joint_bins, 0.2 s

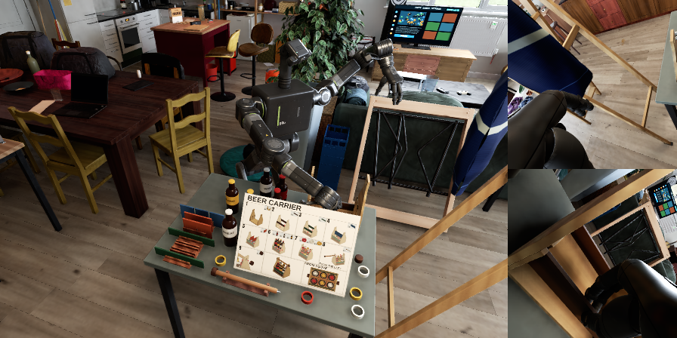R joints 83 8 -94 25 131 -90 -137, 578 -70 79, 20 28 -94, -82 57 -1, 1, tips 14 39 124, 23 56 126, 6 54 125, -10 43 56, -22 42 51. L joints 18 119 22 112 114 -79 31, 338 356 459, 0 0 -100, -100 0 0, 96, tips 15 12 123, 24 -105 124, 6 -106 125, -10 -40 66, -21 -39 60. Torso joints 312. Base. Camera 1252 -785 993, -73 36 -59, 44 90 1

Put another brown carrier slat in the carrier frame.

122 123 129 119 125 130 121 0 128 128 128 128 128 128 128 128 128 128 128 128 128 128 128 128 128 128 128 128 128 128 255 128 128 128 128 128 128 128 128 128 128 128 128 128 128 128 128 128 128 128
